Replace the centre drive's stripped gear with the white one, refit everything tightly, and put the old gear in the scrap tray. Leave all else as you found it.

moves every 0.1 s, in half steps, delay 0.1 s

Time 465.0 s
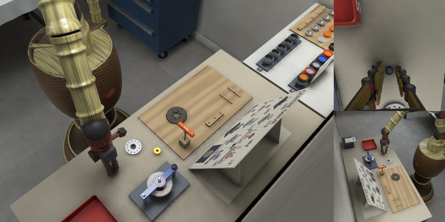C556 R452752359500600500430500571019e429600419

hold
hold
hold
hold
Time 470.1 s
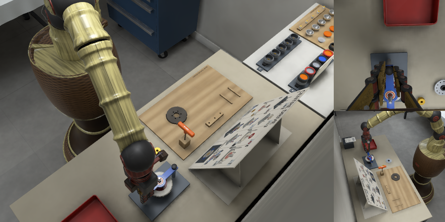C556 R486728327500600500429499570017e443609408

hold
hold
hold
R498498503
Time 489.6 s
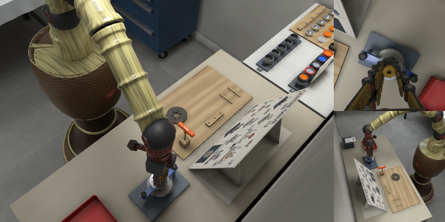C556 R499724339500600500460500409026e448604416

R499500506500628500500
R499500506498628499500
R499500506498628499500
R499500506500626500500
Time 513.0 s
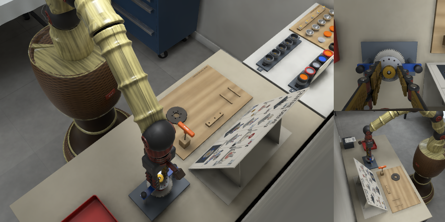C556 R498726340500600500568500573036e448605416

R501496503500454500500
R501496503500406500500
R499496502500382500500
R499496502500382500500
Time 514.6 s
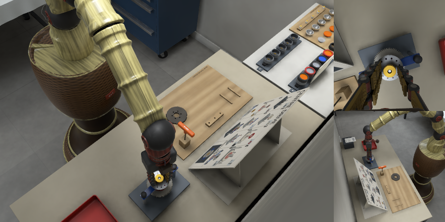C556 R499726340500600500418500443036e448605416

R499496502500428500500
R499494502500470500500
R498496503
hold
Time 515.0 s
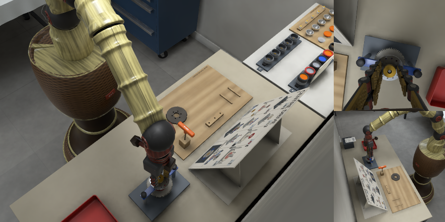C556 R499726340500600500449500414032e448605416

hold
hold
hold
hold
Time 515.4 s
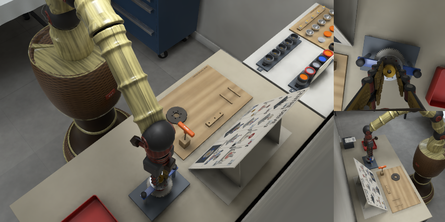C556 R498726340500600500449500414026e448605416

hold
hold
hold
R500496504500548500500
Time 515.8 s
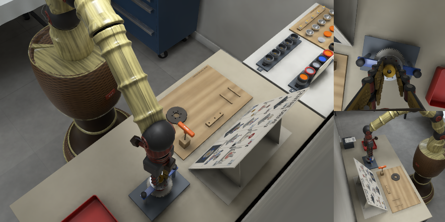C556 R498726340500600500449500414025e448605416

R500496504498594499500
R500496504498616499500
R501496503500618500500
R501496503500618500500
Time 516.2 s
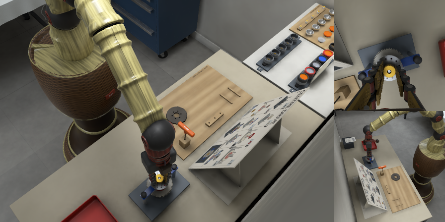C556 R499726340500600500405500470025e448605416

R501496503498618499500
R498496503498618499500
R498496503498620499500
R498496503498620499500
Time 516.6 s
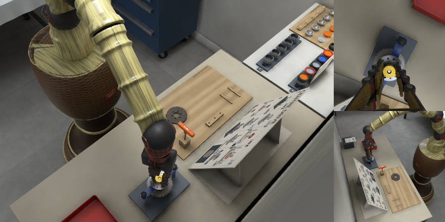C556 R499726340500600500414500551025e448605416

R498496503498618499500
R498496503498618499500
R498496503498620499500
R496496502500622500500
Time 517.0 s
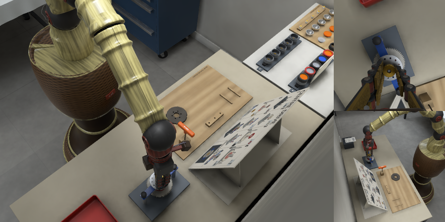C556 R499726340500600500468500595026e448605416

R498496503500622500500
R498496503500622500500
R500496504500614500500
R498496503500574500500
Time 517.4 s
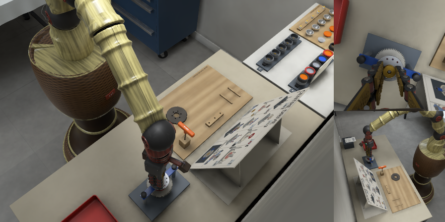C556 R499726339500600500549500587026e448605416

R498496503500532500500
hold
R498496503
R498496503500502500514
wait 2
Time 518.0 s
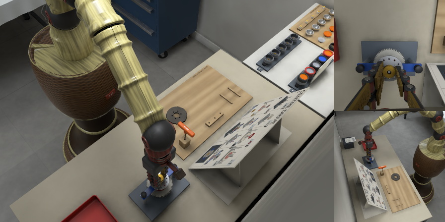C556 R499726340500600500567500574025e448605416

hold
hold
hold
R501494503
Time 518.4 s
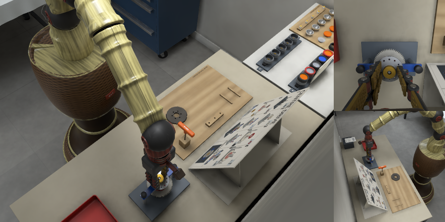C556 R498726340500600500568500574039e448605416

R501480503
R501460506
R503436518498492499500
R505424541500480500540
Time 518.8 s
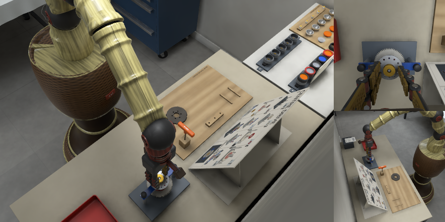C556 R499723340500600500568500574039e448603417

R513428571500462500540
R517442595500448500540
R519452610502442501540
R521452611502440501540
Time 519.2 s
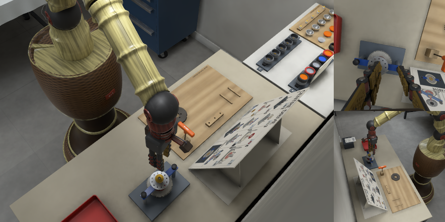C556 R501709355501600499544500590042e444591432

R521454611502440501540
R520456609502440501540
R519458610502440501540
R520466613502438501500
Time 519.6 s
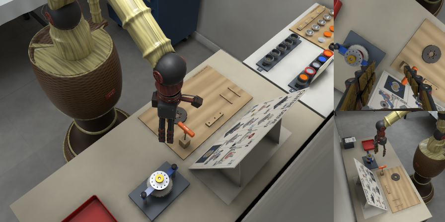C556 R505701375500600499508501600070e441584443

R520486613502438501500
R521512611502438501500
R518542605504442500500
R515562594504448500500
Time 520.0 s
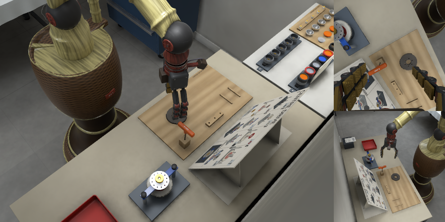C556 R510698397500600498465501594102e438579455

R511578577503456499500
R510584565501464498500
R506582548501474498500
R501578533503484499500
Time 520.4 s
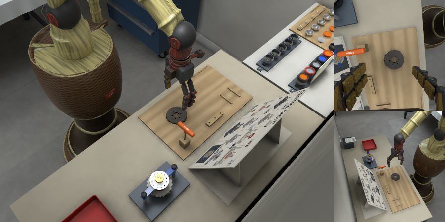C556 R513713414500600499437500578101e442581459

R499576521503490499500
R498576511501494498500
R499574506
R498572503
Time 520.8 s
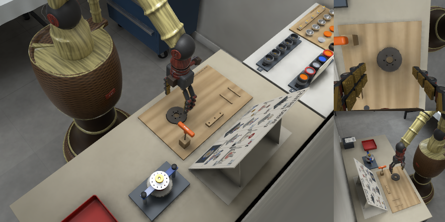C556 R514729419500600500430499572101e450587456

R496568502
R497562501
R496548500
R496530500
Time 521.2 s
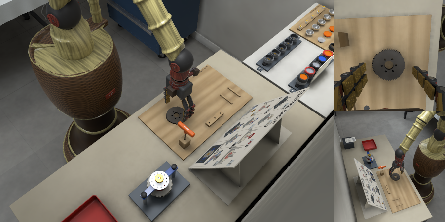C556 R514744419500600500430500572101e457594452

R497512501
hold
R498496499500498500500
hold
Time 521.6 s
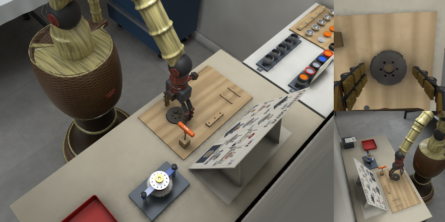C556 R514748419500600500430500572101e459596451

hold
hold
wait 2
R497498498
hold
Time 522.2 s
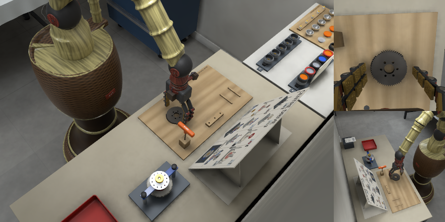C556 R514748419500600500430500571101e459596451

hold
hold
R497504501
R497510501
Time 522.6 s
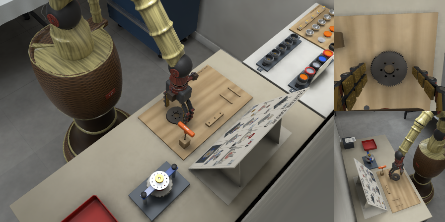C556 R514748419500600500430500571101e459597451

R496514500
R497510501
R497504501
hold
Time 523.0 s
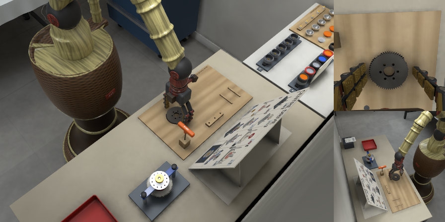C556 R514752419500600500430500571101e461598450

hold
R497496498500500500460
R497498498500500500460
R498498499500500500460
R497496501
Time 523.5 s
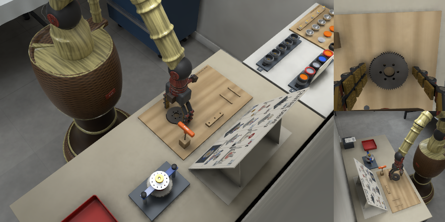C556 R514752419500600500430500571096e461598450

R497496501498500499460
R497496501498500499460
R497496501500500500490
R498496499500500500490
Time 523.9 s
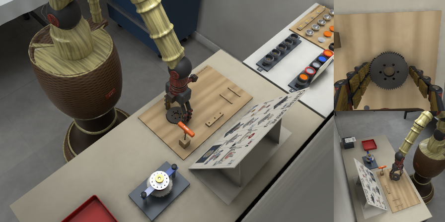C556 R514751419500600500430500571087e461598450

R498496499500500500490
hold
hold
hold
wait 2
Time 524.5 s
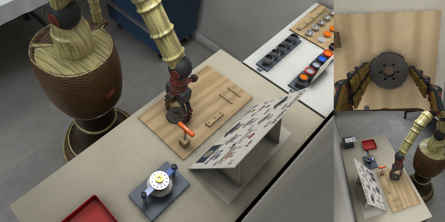C556 R514751419500600500430500571087e461598450

R497480498
R497460498
R498434499
R496416500
R496404495
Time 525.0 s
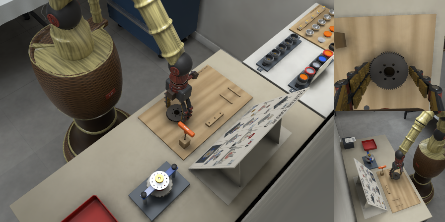C556 R514745419500600499430500571087e457594452

R495400492
R491400488502498501500
R489394484
R484390476502496501500
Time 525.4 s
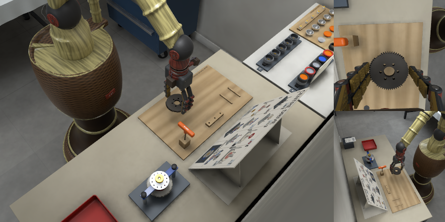C556 R513725418500600499429501571087e447585457

R479388469500494500500
R471394456500492500500
R463406442501488503500
R453428424501486503500
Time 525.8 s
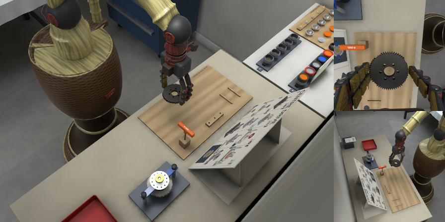C556 R509704412501600500427501568087e436578461

R445452410501484503500
R439476401500482500500
R434490401499480502500
R432498400497480501500
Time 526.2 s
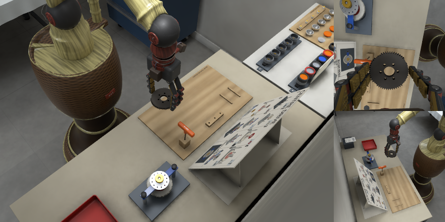C556 R499693395501600501419500559087e431576458

R432498400497480501500
R434500401499480502500
R435504399499480502500
R437510400497480501500
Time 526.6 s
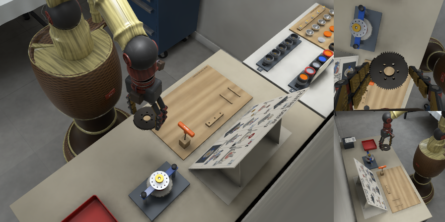C556 R486693375501600501412500547087e429578449

R436516402497480501500
R437522405497482501500
R436528405497482501500
R438536406497482501500
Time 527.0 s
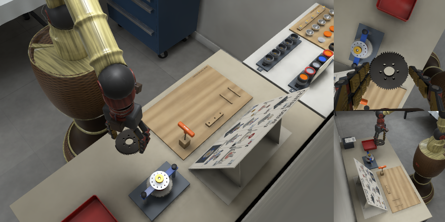C556 R473696355501600501406500534087e428582437

R441540410497482501500
R441546412497482501500
R443552413497482501500
R446556415497482501500
